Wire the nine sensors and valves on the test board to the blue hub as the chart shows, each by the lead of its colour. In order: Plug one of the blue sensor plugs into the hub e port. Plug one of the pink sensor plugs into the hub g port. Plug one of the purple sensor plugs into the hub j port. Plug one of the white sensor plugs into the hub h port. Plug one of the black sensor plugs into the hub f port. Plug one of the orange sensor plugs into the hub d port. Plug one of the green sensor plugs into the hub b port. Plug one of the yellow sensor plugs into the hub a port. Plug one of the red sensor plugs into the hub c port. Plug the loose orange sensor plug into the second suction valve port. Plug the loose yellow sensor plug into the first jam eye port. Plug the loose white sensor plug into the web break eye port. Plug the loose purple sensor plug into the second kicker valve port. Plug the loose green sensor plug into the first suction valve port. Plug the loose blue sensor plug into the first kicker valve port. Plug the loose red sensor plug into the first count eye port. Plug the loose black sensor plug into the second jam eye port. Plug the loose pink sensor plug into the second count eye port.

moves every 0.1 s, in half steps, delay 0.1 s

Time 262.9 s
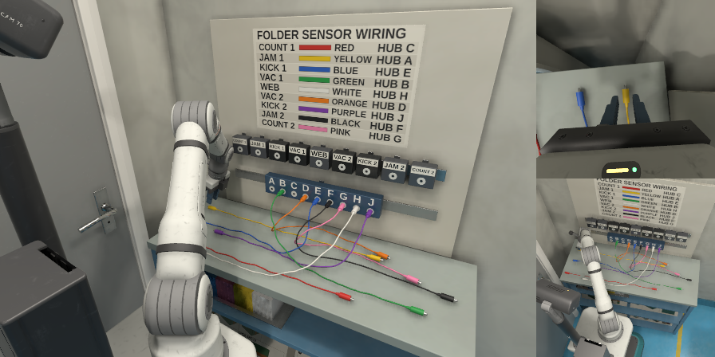C525 R437652537473594522552495585025e452547445

R501530502500502500500
R501538502
R501536502
R501524502
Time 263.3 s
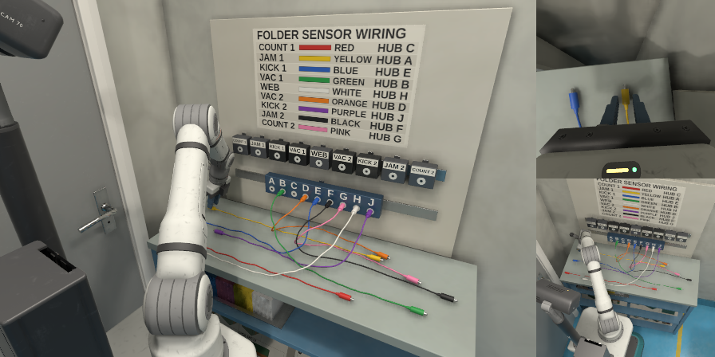C525 R438658537473594522553495585025e452549448

R500512500
hold
hold
R500500500502500499476
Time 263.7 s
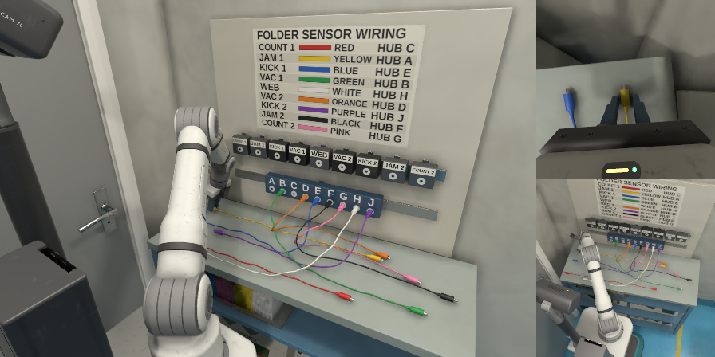C525 R438661538473594522553495585025e452551449

hold
R500498500500500500500
hold
hold
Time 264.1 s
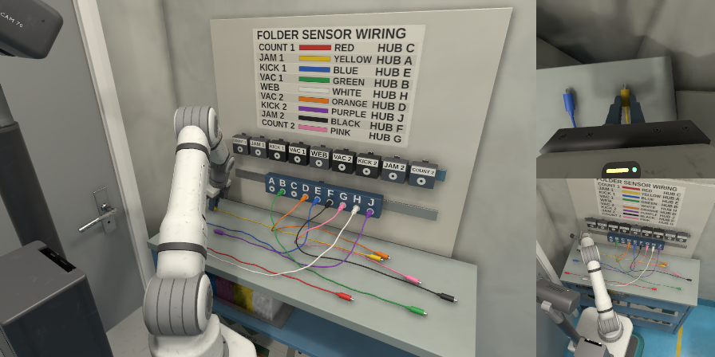C525 R438661538474594523553494585013e452551449

hold
hold
R499492496500502500500
R496480493500504500500
R490466482500512500500
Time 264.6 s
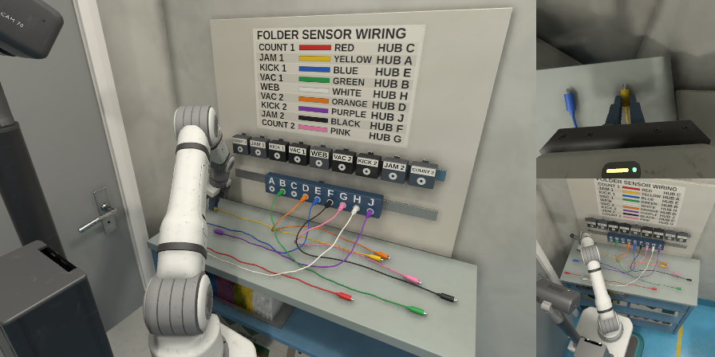C525 R438660537474594523553495584013e452550448

R485458473498522501500
R482454463498530501500
R481458456498534501500
R487464451498536501500
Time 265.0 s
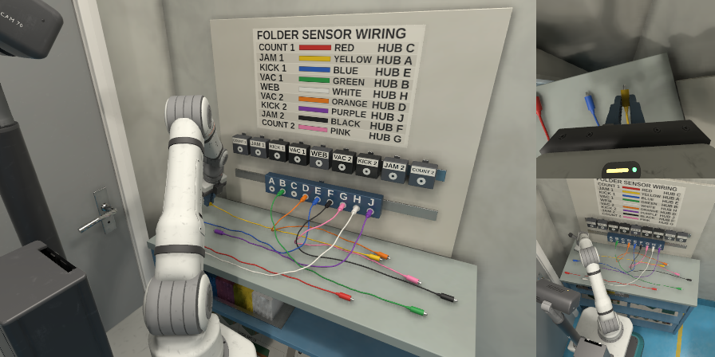C525 R435651531477594526567495574013e450543441

R501466449498538501500
R521466454498538501500
R536466459498538501500
R548466467498538501500
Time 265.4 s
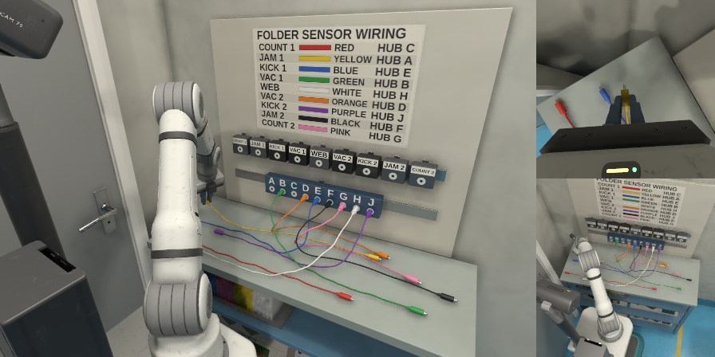C525 R436644521484594531584496554013e448533430

R558468472498538501500
R560470475498538501500
R562470477498538501500
R563470481500538500500
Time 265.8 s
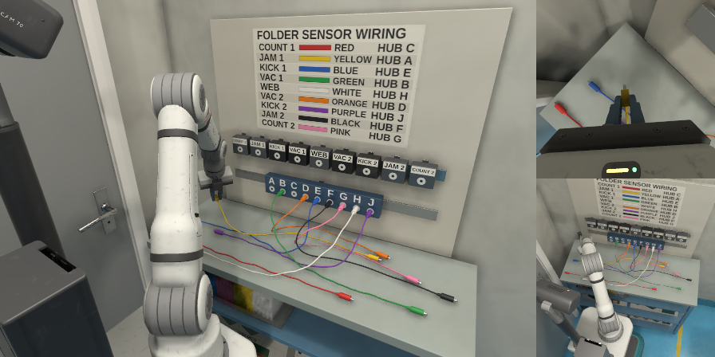C525 R448638516492594534596498529013e451528421

R563472481500538500500
R564474483498538501500
R565474484498538501500
R568476484500540500500
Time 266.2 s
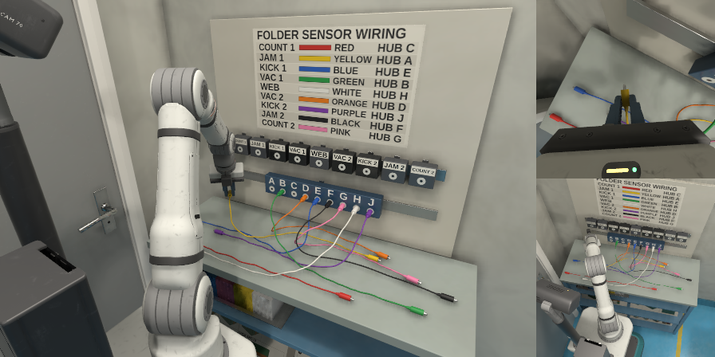C525 R461632512501594535600499502013e454525415

R568478484500540500500
R568480487500538500500
R569486489498538501500
R569494494498536501500
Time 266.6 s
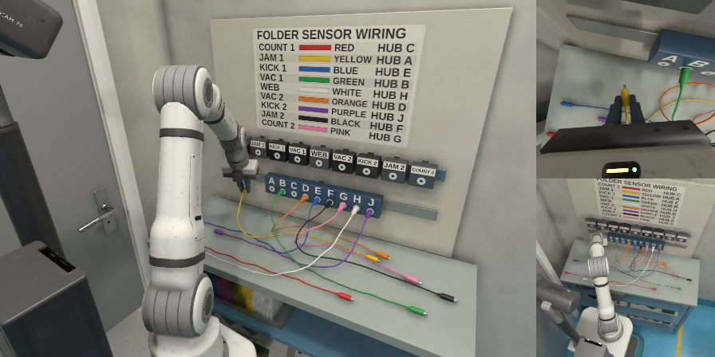C525 R475628509510594533597499474013e456523412

R566504497500534500500
R555516503500528500500
R543522508500522500500
R528520508500512500500
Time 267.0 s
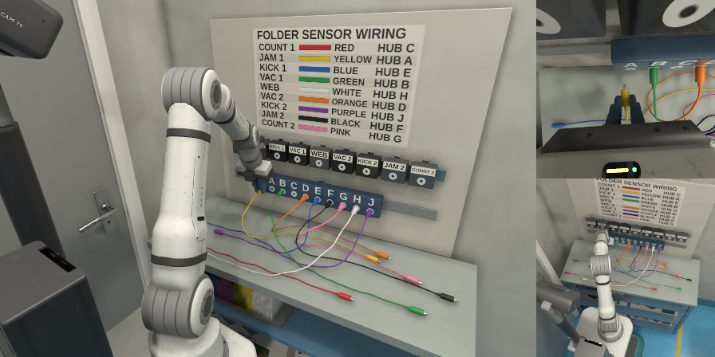C525 R488629509516594530588500453013e460524414

R514514507
R504506505502502499500
hold
hold
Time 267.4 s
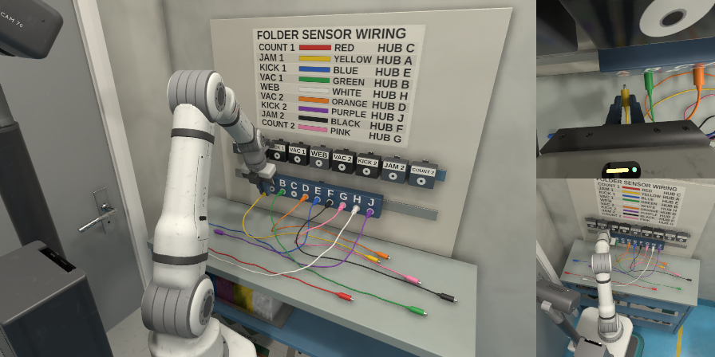C525 R491632511518594530586500449013e461526417

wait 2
R504500505498498501500
R507502512
R511502517
R509500516
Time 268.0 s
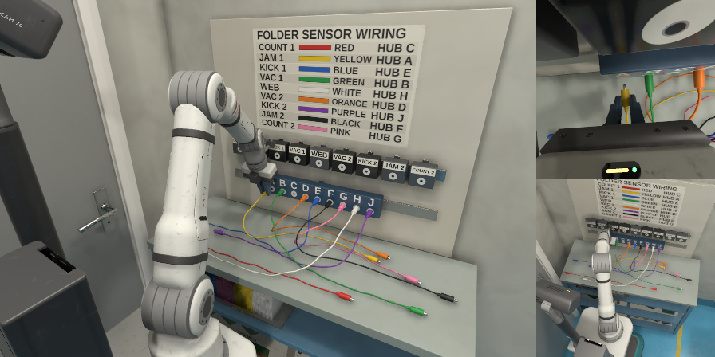C525 R491632512517594529587500450013e462527418

R509498516
R510500515
R510500515
R510500518
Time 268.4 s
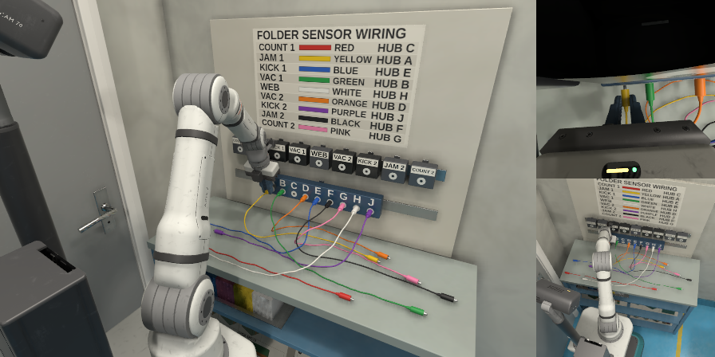C525 R493632515517594529586500450014e463528421

R510500518
R511500519
R512500521504498499500
R509500516
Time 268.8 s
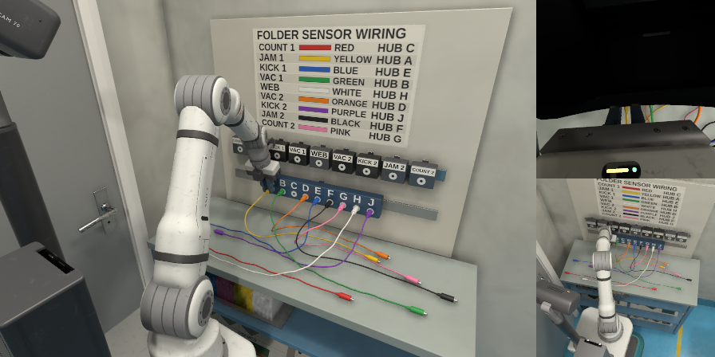C525 R494632516516595527586500450014e464529422

R504498507
R500498503
R499498498
R496498495
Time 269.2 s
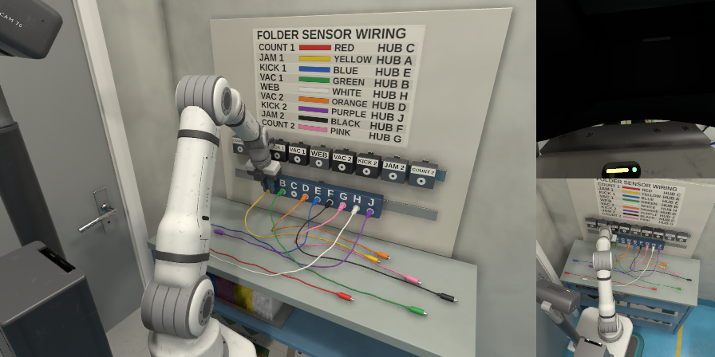C525 R494632516516595528587500450014e464529422

R495498494
hold
hold
R495498494498500501511
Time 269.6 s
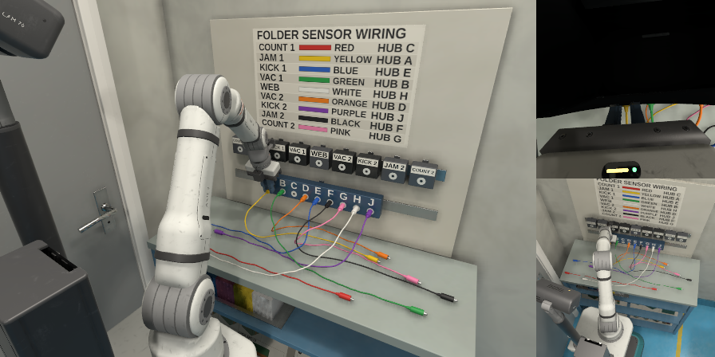C525 R494632516517594530587500450014e463529421

hold
hold
hold
R499496498
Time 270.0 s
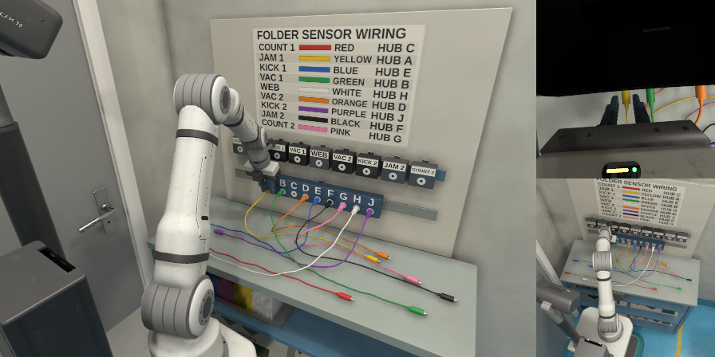C525 R493632515516594529587500450025e463528421

R493486495500498500500
R483476486500492500500
R468466477500484500500
R452462468500476500500
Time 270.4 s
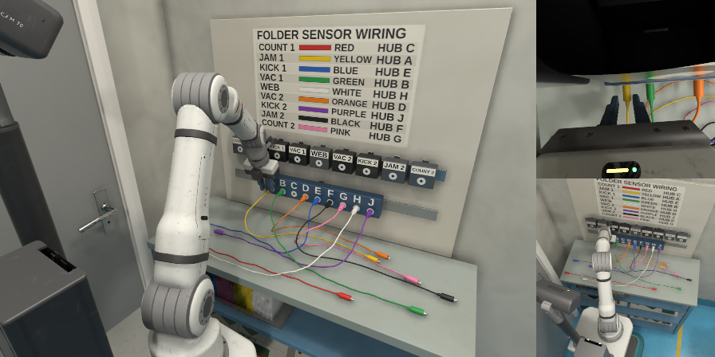C525 R492630514516594530588500452025e462527419

R437466459500468500500
R429476456500464500500
R426484455500462500500
R423490455500462500500
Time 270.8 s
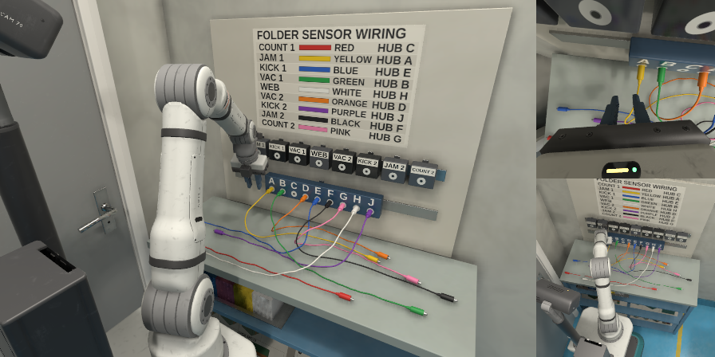C525 R480623506509594532596500472025e458522408

R420496455500462500500
R420500455500462500500
R419502456500462500500
R420506461500462500500
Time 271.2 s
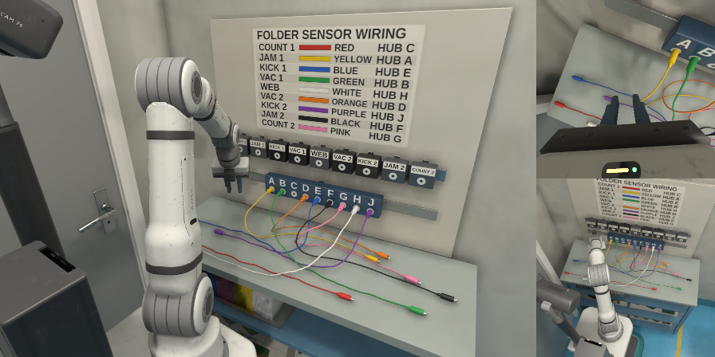C525 R464622497501594534600500499025e453518398

R418512465500462503500
R416520472500462503500
R415524477500462500500
R416530484500462500500
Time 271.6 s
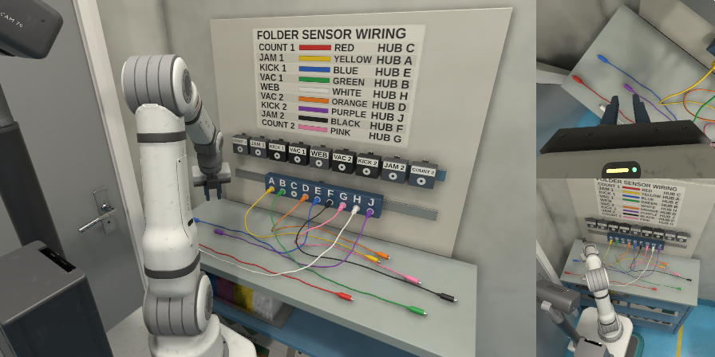C525 R447624489491594533597500526025e450517392

R418536493500462500500
R419542500498462501500
R421546506500462500500
R427548512501462502500
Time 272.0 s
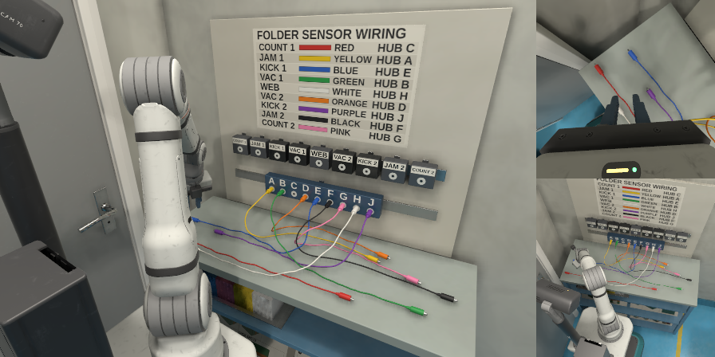C525 R430631487483594529586500551025e447518397

R430550517501462502500
R434552524501464502500
R438552526500464500500
R448548525500468500500
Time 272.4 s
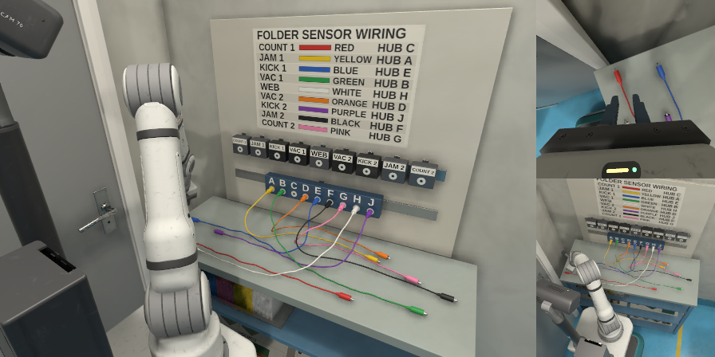C525 R415642491476594524569499572025e442522410

R458542522501472502500
R469530516501480502500
R481518511500488500500
R490508506500494500500
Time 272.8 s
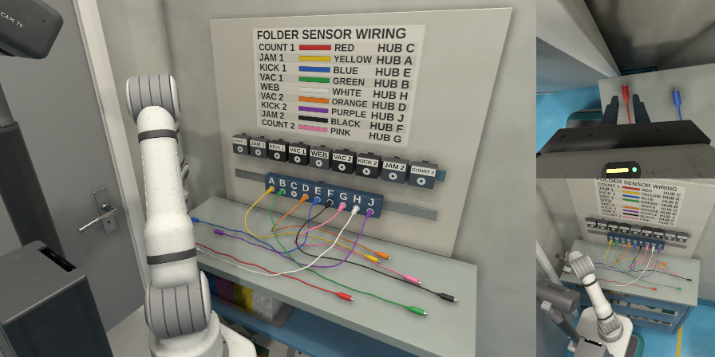C525 R406651495471594519554499584025e438528421

hold
R500500500
hold
hold
hold
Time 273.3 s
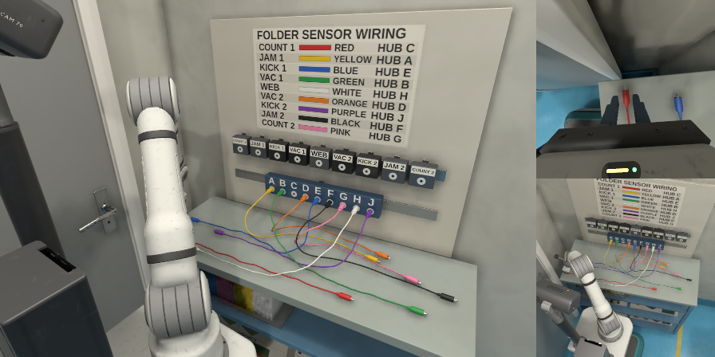C525 R404652496471594518551500586025e437529423

R502508499
R502518499
R502530499498498501500
R501536502
R501534502
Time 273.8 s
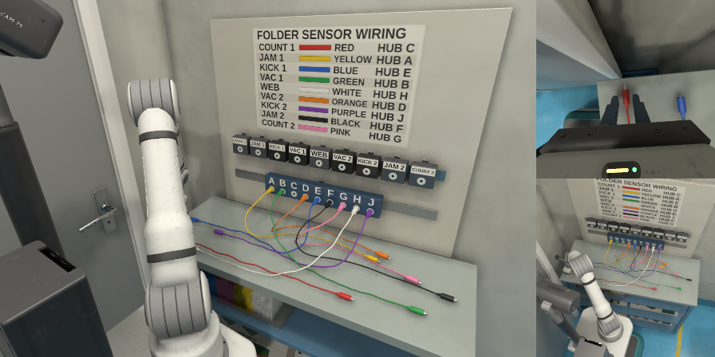C525 R404656496470594517551500586025e437531425

R500524500
R502512499
hold
hold
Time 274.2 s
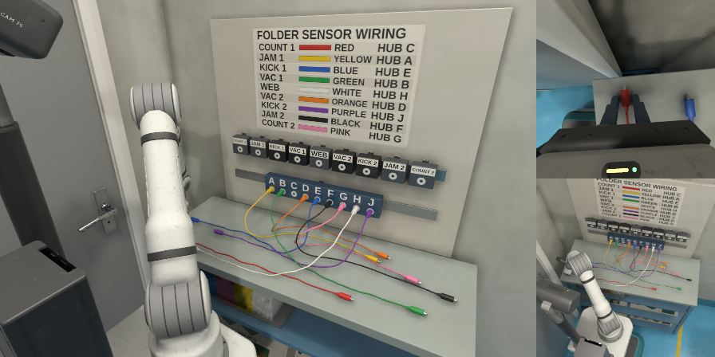C525 R405661496470594517551500586025e437533428

R500498500500500500476
hold
hold
hold
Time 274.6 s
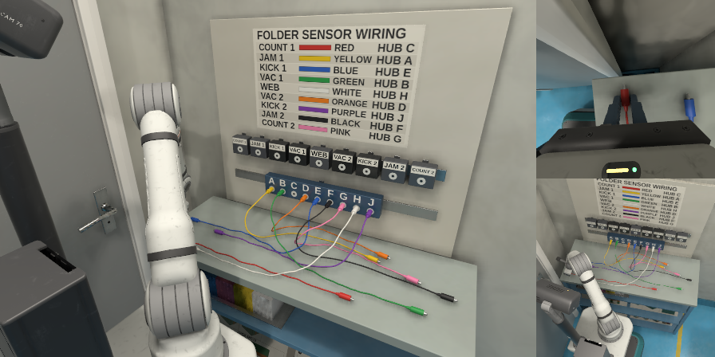C525 R405661496470594517551500586015e437533428

hold
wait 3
R500488500500502500500
R504474499500504500500
R513452500500512500500
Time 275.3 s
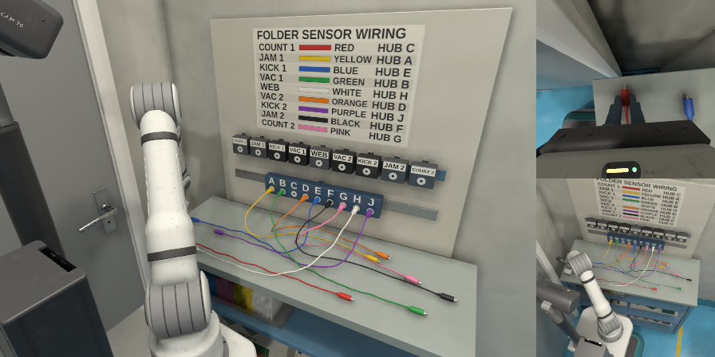C525 R405659496470594517551500586014e437533428

R526436499500522500500
R547432500500530500500
R565438500500536500500
R581452500499540498500
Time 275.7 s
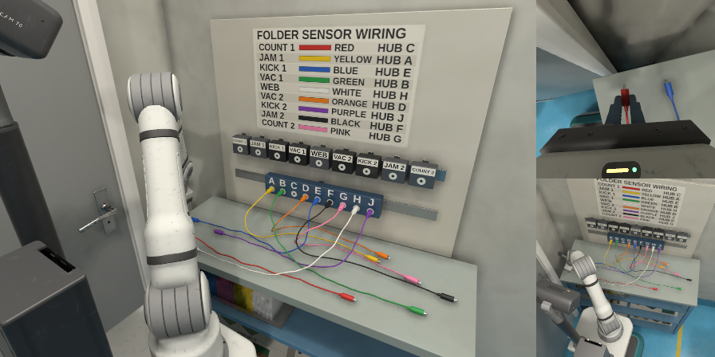C525 R412647496473594522565500576014e440527419

R591464499499540498500
R595472498500538500500
R598474498500538500500
R598476498499540498500
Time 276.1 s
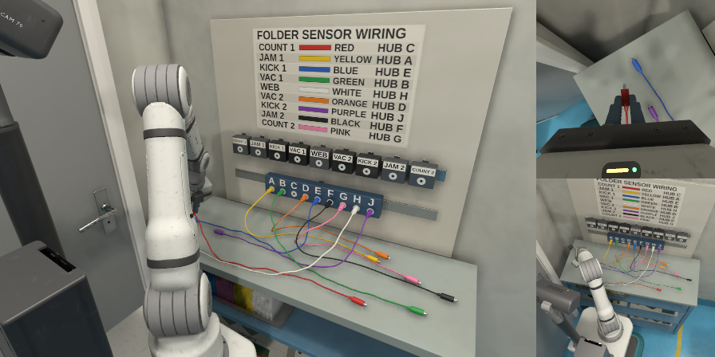C525 R428640496480594528582501558014e447522410

R600476497499540498500
R600476497500540500500
R600476497500540500500
R598476498499540498500
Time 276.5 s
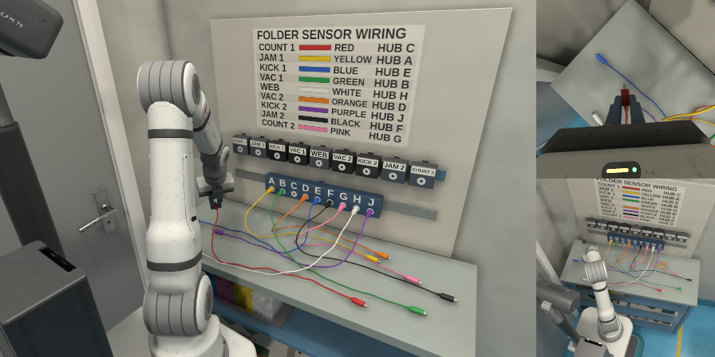C525 R451634496489594533596501529014e452520405

R598476498500540497500
R600476497500538497500
R600476497500538500500
R600476497500540500500
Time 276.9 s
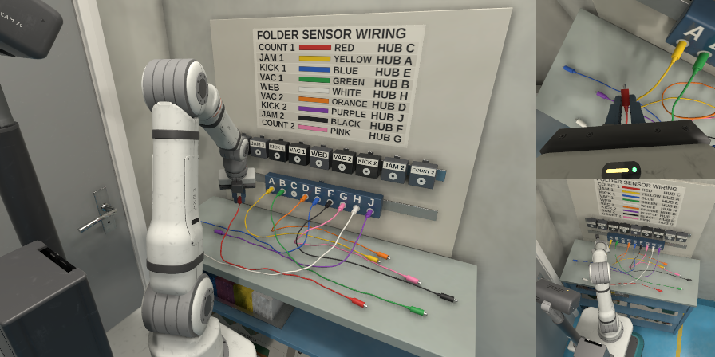C525 R472629495499594535600500501014e456519401

R600476497499540498500
R598478498499540498500
R597486500500540500500
R590502505500538500500
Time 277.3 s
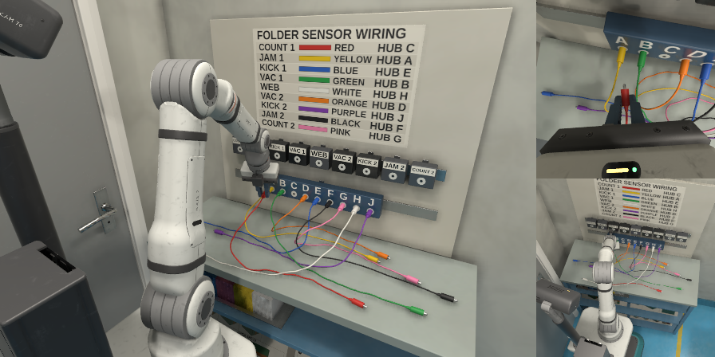C525 R492625495509594533596501473014e460519401

R581516513499534498500
R561530519499526498500
R540536519502518499500
R522528513502510499500
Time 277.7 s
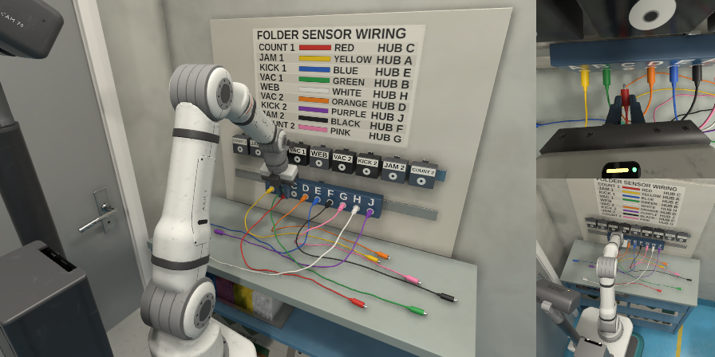C525 R507629498516594530588500452014e466522407

R509516508
R504506505
hold
R500500500
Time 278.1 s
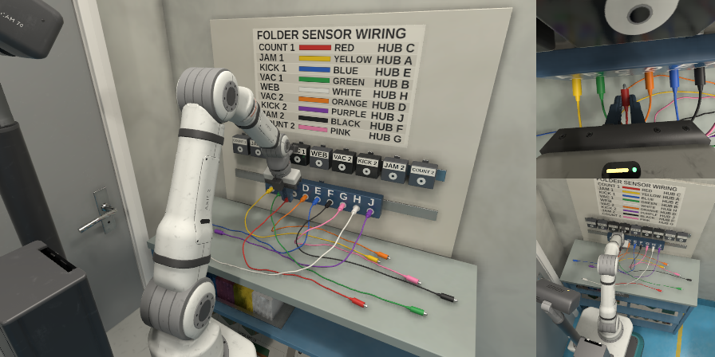C525 R509632500517594530586500450014e468524411

hold
hold
hold
hold
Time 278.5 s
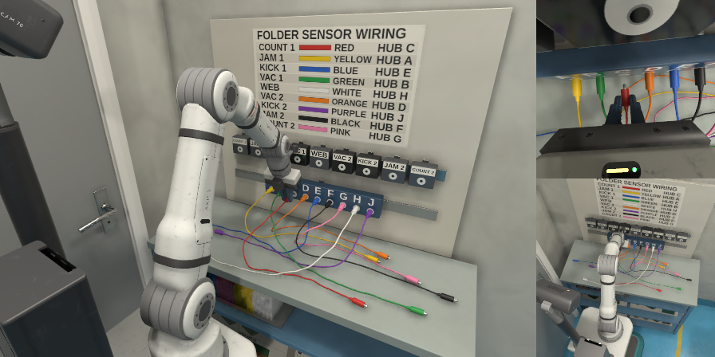C525 R509632500517594530586500450014e468525411

R505500506
R510500515
R513502518
R509502516
R509498516500500500500
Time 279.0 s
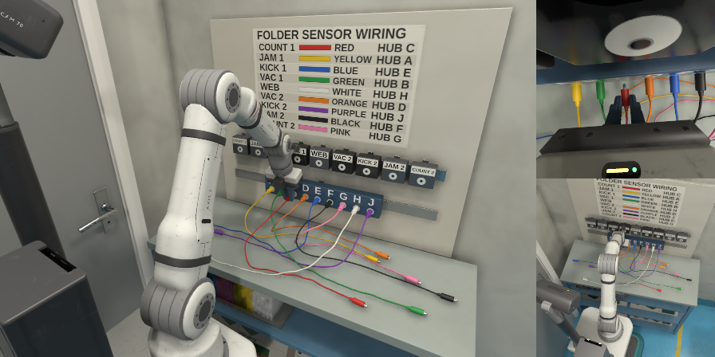C525 R511633502517594530586500450014e469526413

R509498516
R510500518
R509500516
R510500518
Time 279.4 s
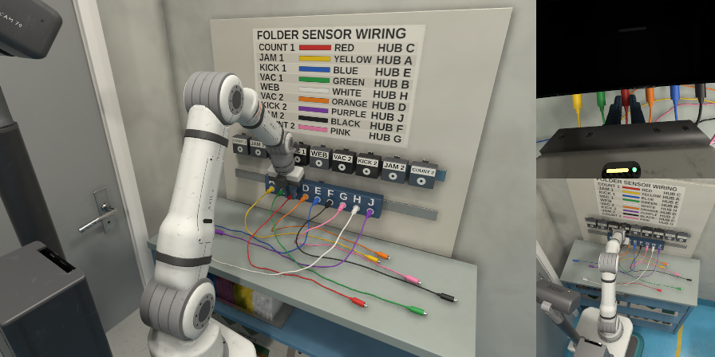C525 R512632504517594529586500450014e470527416

R509500516
R509500516
hold
R506500510
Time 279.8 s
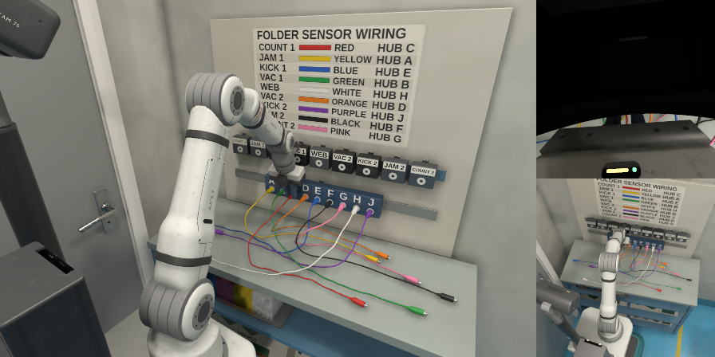C525 R513632505516595528586500450014e471528417

R501500504
R500500500
R497500497
hold
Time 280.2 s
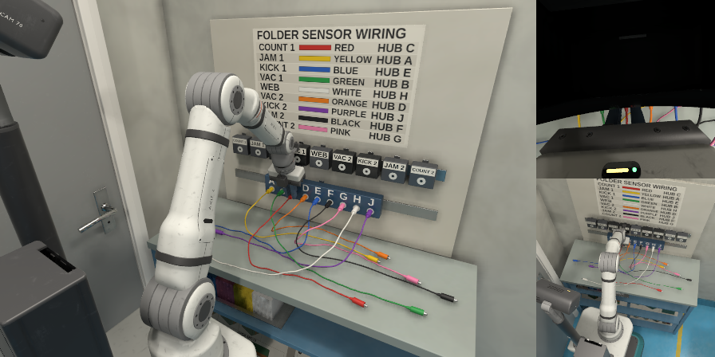C525 R513633505517594529586500450014e470527416

R497498497
hold
hold
R497498497500500500511
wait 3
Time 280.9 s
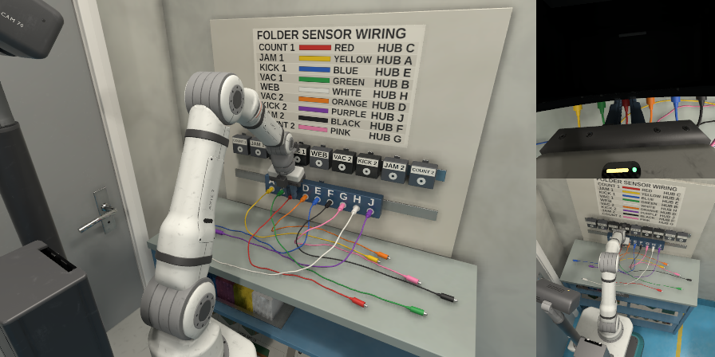C525 R513633505517594530586500450015e470527416

R499500498
hold
R499494496
R498486491498502501500
R495472475497508503500
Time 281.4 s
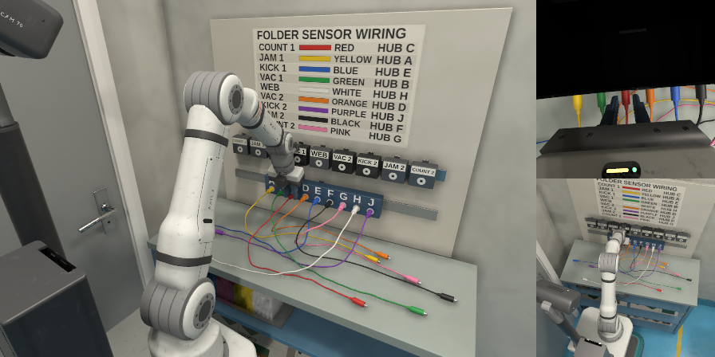C525 R512632504517594530586500450025e470527415

R494460455495518504500
R491458434494526505500
R490466417492532506500
R491480406491534511500
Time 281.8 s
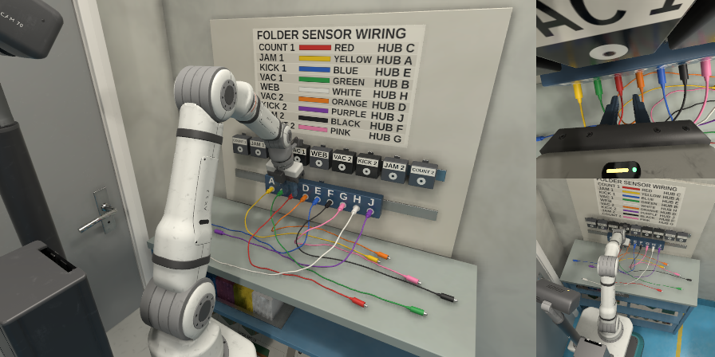C525 R511625496518595525580501440025e467523408

R494490400491536511500
R499496399491538511500
R504500400492538512500
R514502402493536511500
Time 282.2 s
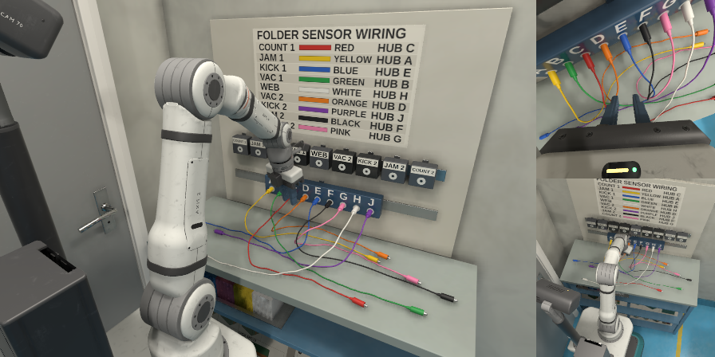C525 R510622476516598515562502422025e463518396

R525504403493536511500
R537502411495536512500
R551502418495538512500
R563502429495538512500
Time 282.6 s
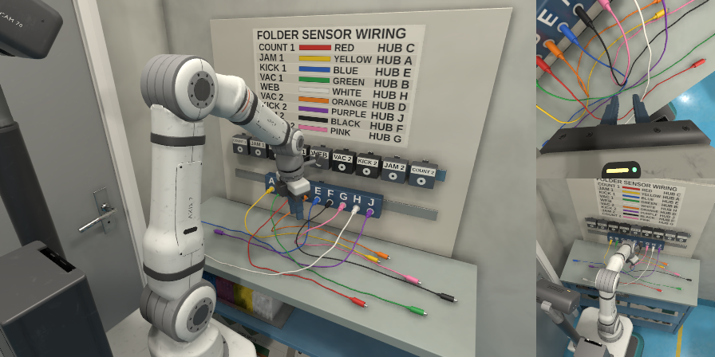C525 R514623458512599508542502409025e461516387

R573502438498536513500
R580506449498536513500
R583510453499536511500
R587516463499536511500
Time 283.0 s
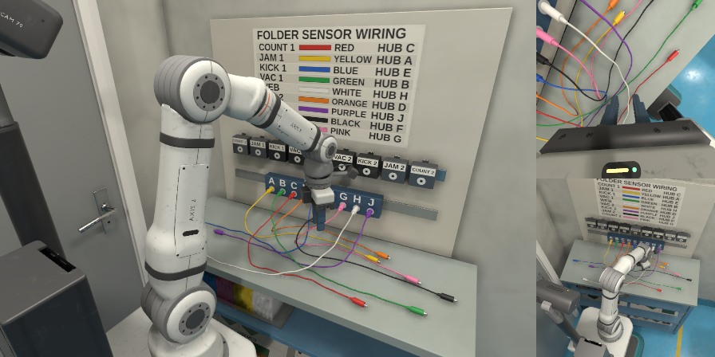C525 R529623443503600504513503401025e467517387

R587524473500538513500
R588534486502538512500
R586542496503536510500
R580548508503536510500
